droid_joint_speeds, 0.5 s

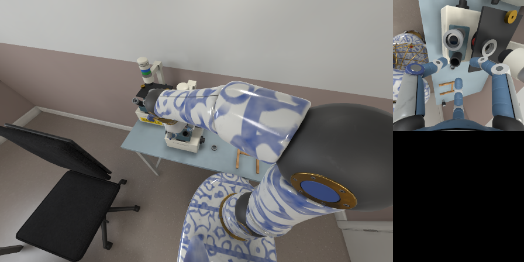R joints -56 3 4 116 -24 55 101, 330 295 241, 36 -4 -93, 82 -46 34, 50, tips 0 -33 147, 28 17 147, -29 17 146. Torso joints 464. Base. Camera 10 165 717, 55 11 -83, 19 -98 0

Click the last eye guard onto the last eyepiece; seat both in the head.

[0.23, -0.10, -0.19, 0.11, 0.32, -0.04, 0.65, 0.65, 0.000, 0.000, 0.000, 0.000, 0.000, 0.000, 0.000, 0.000, 0.000, 0.000, 0.000, 0.000, 0.000]
